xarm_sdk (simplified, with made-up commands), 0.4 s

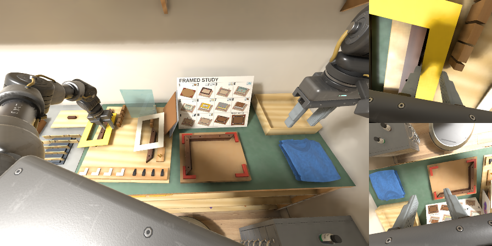R 450 -170 462, 0 0 -100, -42 91 0, 50. L 472 623 43, 3 -7 -100, 39 -92 8, 36. Base. Head 20 52. Camera 121 26 765, 58 21 -79, 34 -94 0
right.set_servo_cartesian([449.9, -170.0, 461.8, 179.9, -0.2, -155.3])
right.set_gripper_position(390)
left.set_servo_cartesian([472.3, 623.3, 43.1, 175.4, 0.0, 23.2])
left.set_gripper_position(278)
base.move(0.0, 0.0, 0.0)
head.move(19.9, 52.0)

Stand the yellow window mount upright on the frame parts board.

left.set_servo_cartesian([475.0, 624.7, 77.3, 173.8, 0.1, 24.7])
left.set_gripper_position(8)
